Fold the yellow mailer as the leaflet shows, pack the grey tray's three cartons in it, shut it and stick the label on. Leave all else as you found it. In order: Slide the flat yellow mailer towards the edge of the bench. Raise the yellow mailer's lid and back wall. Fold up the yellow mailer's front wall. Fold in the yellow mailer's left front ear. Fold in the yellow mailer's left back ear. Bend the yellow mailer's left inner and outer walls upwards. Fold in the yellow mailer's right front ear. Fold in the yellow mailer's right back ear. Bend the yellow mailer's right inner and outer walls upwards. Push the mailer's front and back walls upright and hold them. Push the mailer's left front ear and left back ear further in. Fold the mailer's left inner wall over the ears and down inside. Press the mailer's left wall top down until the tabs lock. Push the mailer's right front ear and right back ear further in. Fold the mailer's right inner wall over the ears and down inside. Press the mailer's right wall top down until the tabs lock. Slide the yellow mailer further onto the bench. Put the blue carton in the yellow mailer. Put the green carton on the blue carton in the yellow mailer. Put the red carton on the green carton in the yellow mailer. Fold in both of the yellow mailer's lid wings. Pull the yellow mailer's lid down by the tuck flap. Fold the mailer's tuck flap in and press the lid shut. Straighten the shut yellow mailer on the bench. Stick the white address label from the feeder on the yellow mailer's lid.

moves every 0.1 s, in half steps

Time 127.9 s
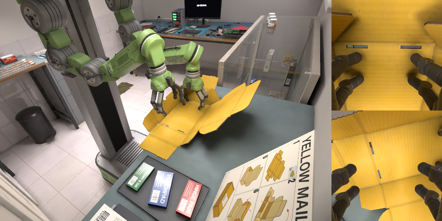C537 R492606402520598501571485569083t519452647i518551647m482549647r482451647e418577429 L522631434501600499583499444068t519541647i518457646m482457646r482541646e470582489

R400496501529546488500t500508500i500489500m500489500r500512500 Li500506502m500506502
R396532499534546494500t500505500i500489500m500489500r500512500 Li500506502m500506502
R398548498536546498500t500504500i500489500m500488500r500511500 Li500506502
R427556493530538500500t500504500i500495500m500495500r500505500
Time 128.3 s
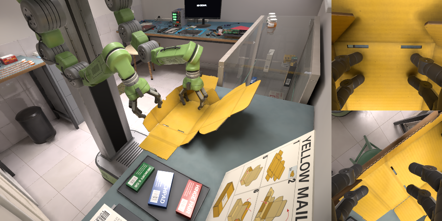C537 R470612402528595516588469536063t519459647i518538647m482536647r482464647e397581433 L522631434501600500583499444067t519541647i518458647m482458647r482541646e470582490

R478562484516520501500t500507500i500495500m500495500r500504500e480530503 Lm500506502e484518515
R523554475503502500500t500505500i500496500 Li500506501
R551532468496492501500t500505500 Li500506501
R566508475490480500500t500503499i500495499m500495499r500507499
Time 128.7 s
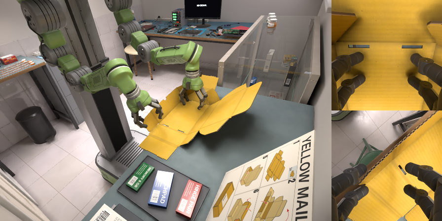C537 R475621397527595517588468535053t519465647i518534647m482534647r482465647e398585431 L522631434501600499583499444066t519541647i518459647m482459647r482541646e470581490

R574482488483470501500t500511497i500485496m500484496r500518496 Lm500505501
R574470511478464501500t500502500i500500499m500500499r500501500 Li500506500
R571474534478462501500t500501500i500503501m500504501
R561484554481462502500r500491502
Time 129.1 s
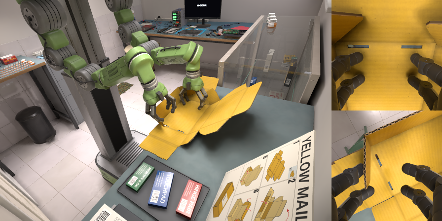C537 R489616401523597510576476561051t519464647i518531646m482531646r482471646e410582428 L522631434501600500583499444067t519541647i518458647m482459647r482541646e470581490

R549496568481464502500m500504501r500492501
R534502557486472501500t500504499r500497500 Li500507500
R517502529i500501500 Lm500506500
R507478492497494500500t500504500r500501500
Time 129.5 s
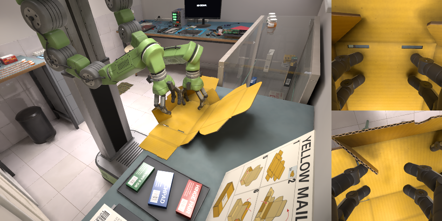C537 R495615410520598505565483574050t519466646i518533647m482533647r482466646e415582432 L522631434501600499583499444066t519541647i518459646m482459646r482541646e470581490

R502440460493492498500 Lm500506501
R501430429492478493500 Li500507501
R495460401494456489500t499500500
R488492383496442488500t500498500
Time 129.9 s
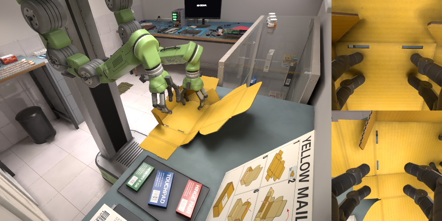C537 R494604394525597506545483588049t518469647i518533647m482533647r482467646e418577425 L522631434501600499583499444066t519541647i518459646m482459646r482541646e470581490

R486512377495436486500
R498536388496440488500
R516564409496452488500
R533588432496464491500 Li500508501
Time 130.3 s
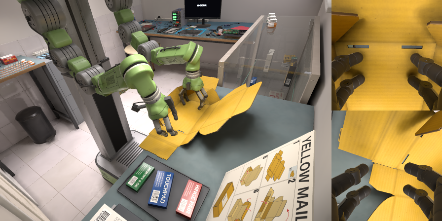C537 R495614372530594515505483598050t519467647i518533647m482533647r482467646e421577412 L522631434501600499583499444067t519541647i518458646m482458646r482541646e470581490

R543600447494472492500
R547582479495480494500
R547542529 Lm500507502
R533502563496504501500
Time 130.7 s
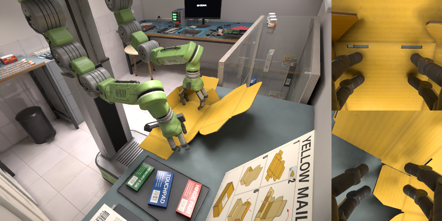C537 R504626372531594517493484598050t519467647i518533647m482533647r482467646e426579408 L522631434501600500583499444067t519541647i518458646m482458646r482541646e470581490

R504476568496516505500 Li500509501
R486466564500524507500 Li500510501
R484466565502530509500e484518542 Le485518514
R498472570500532510500 Lm500508501
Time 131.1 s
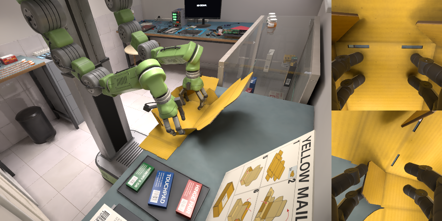C537 R501619385528595510512486598051t519466647i518533647m482533647r482465647e422582417 L522631434501600500583499444066t519541647i518459647m482459647r482541646e470581490

R515480572500532510500r500503500
R532490568500532510500
R546498560500530510500
R541502544500522507500r500504500
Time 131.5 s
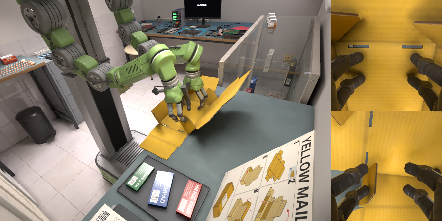C537 R508617399523597504535488593051t519467647i518533647m482533647r482465647e426581424 L522631434501600499583499444066t519541647i518459647m482459647r482541646e470581490

R523502520501512502500
R506504505r500504499
Li500510501
R502502499
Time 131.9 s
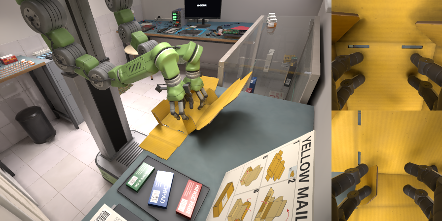C537 R509617400524597503538488592051t519467647i518533647m482533647r482468646e427581426 L522631434501600500583499444066t519541647i518459647m482459647r482541646e470581490

hold
hold
R506504498r500501500 Li500510500
R506506495
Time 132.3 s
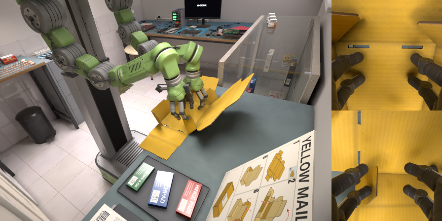C537 R509617400524597503538488592051t519467647i518533647m482533647r482468646e427581425 L522631434501600500583499444066t519541647i518459647m482459647r482541646e470581490

hold
R503504498r500500501
hold
hold
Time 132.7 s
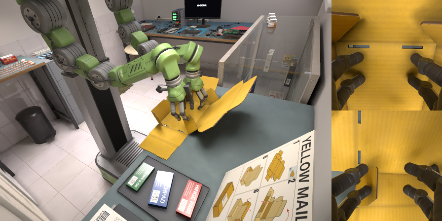C537 R509618400524597503538488592051t519467647i518533647m482533647r482468647e427580425 L522631434501600499583499444066t519541647i518459647m482459647r482541646e470581490

Rr500499500
hold
hold
R499492496r500500499
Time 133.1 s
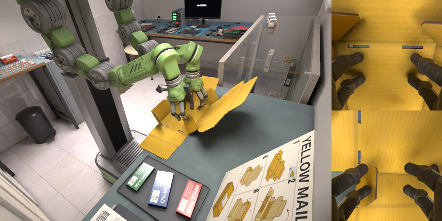C537 R509617400524597503538488592051t519467647i518533647m482533647r482467647e427580425 L522631434501600499583499444066t519541647i518459647m482459647r482541646e470581490

R479452489500502503500
R456420478501506502500
R429432463510508493500
R408466452518506484500
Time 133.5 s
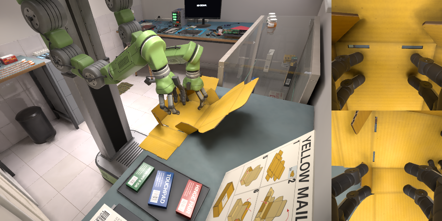C537 R498604394528596506541483589051t519467647i518533647m482533647r482467646e423578424 L522631434501600499583499444066t519541647i518459646m482459646r482541646e470581490

R395496445523504477500
R391512440528504474500r500500501e409536489 Le485518514
R390520438529504473500
R392530441528502471500
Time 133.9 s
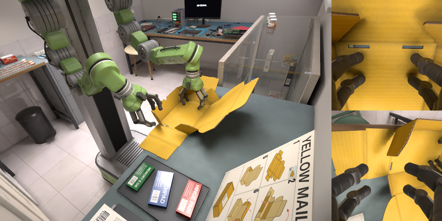C537 R475606382546586523537458583051t519467647i518533647m482533647r482467647e404584421 L521631434501600500583499444066t519541647i518459646m482459646r482541646e470581490

R404554450525496473500
R420582458522490476500
R435596464519490478500 Lm500506501
R450598470514492482500
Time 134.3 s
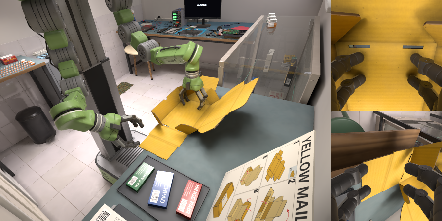C537 R458622374559571538523440576051t519467647i518533647m482533647r482467647e393590420 L521631434501600499583499444065t519541647i518460646m482460646r482541646e470581490

R476596488 Li500509501
R503582508
R527550535
R539514551 Li500509501m500506502
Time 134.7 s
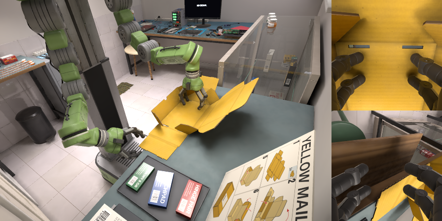C537 R459636378560569540521438576051t519467647i518533647m482533647r482467647e391595422 L521631434501600500583499444066t519541647i518459646m482459646r482541646e470581490

R537478552495502504500
R532450541493506508500 Li500509501
R527430529487508515500
R527418525483510523500 Lm500506501
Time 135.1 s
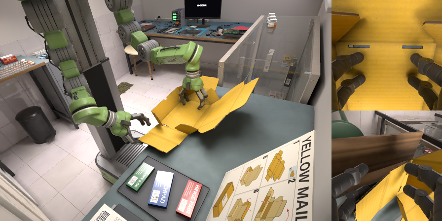C537 R465625386556577532529446579051t519467647i518533647m482533647r482466647e391594429 L521631434501600500583499444066t519541647i518459647m482459647r482541646e470581490

R532416531479510526500
R537422542479510526500r500501499 Li500508500
R545432552479510526500 Lm500505501
R551444560479510526500r500502499e533474507
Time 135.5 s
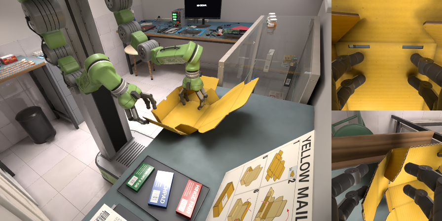C537 R472609395542590514544466583051t519467647i518533647m482533647r482465647e395588432 L521631434501600500583499444065t519541647i518459646m482460646r482541646e470581490

R554458567479508526500r500503499e542478508 Le487526513
R558470572478508524500
R560484575479508526500r500504499
R555494569481506522500
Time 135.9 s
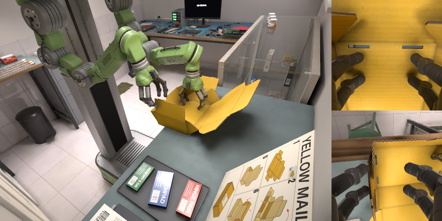C537 R483604410524597497554489584051t519467647i518533647m482533647r482466646e404583434 L521631434501600499583499444066t519541647i518459646m482459646r482541646e470582490

R534500542490502513500e527476515
R519494518r500504500e511482504
R522462519503502500500e514460502 Li500508501e489526511
R531436517507510500500e526430498 Le487534513
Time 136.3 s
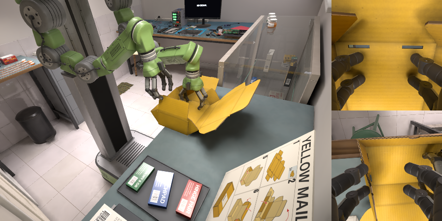C537 R488598416521598494556493583051t519467647i518533647m482533647r482466647e410576436 L522631434501600500583499444066t519541647i518459646m482459646r482541646e470581490

R531440474524534502500r500504500
R523462422541560504500r500504500 Lm500505502
R515480391546572505500r500499500
R511490389548572506500
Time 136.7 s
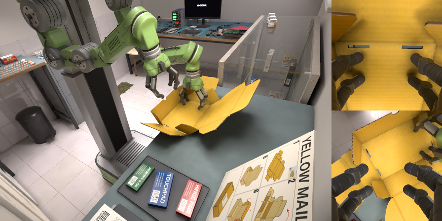C537 R492590401519597513585477547051t519467647i518533647m482533647r482469646e417560427 L522631434501600499583499444066t519541647i518459647m482459647r482541646e470582489

R508514411552572515500r500497500e528456425 Le485520514
R507536434558574523500
R505552448562572528500
R505558454560572529500e520500427
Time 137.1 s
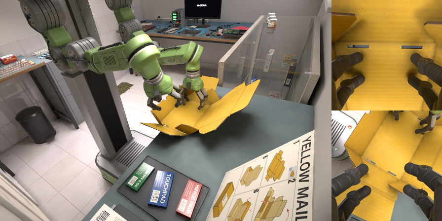C537 R493597388518588545598486488051t519467647i518533647m482533647r482467646e423551411 L522631434501600499583499444067t519541647i518458647m482458647r482541646e470582489

R504562456560572529500
R504558462555566526500e504538439 Li500509500m500506501e485510514
R502534476534540514500e497534467
Li500510500
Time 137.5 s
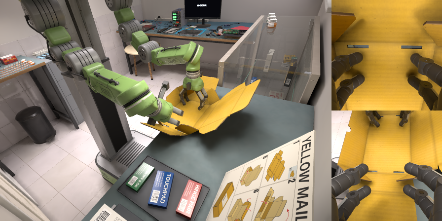C537 R493605382526574563587511452051t519467647i518533647m482533647r482467646e425555399 L522631433501600500583499444067t519541647i518458646m482458646r482541646e470582490

R501506502500502500500
R502504503
Rt500499500i500501500m500501500r500499500
Rt500488502i500512502m500513502r500487502 Lm500506502
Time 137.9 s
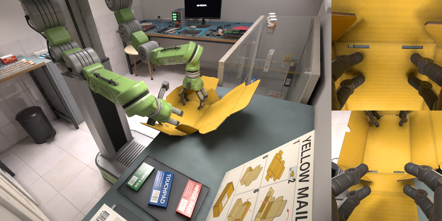C537 R493605382526574562587510452052t519466647i518534647m482533647r482467646e424556399 L522631434501600500583499444066t519541647i518459646m482459646r482541646e470582489

Rt500464499i500537499m500537499r500463499
Rt500444487i500557488m500557488r500447491 Li500510501
Rt500446479i500555481m500555481r500444480
Ri500537481m500537481r500462481
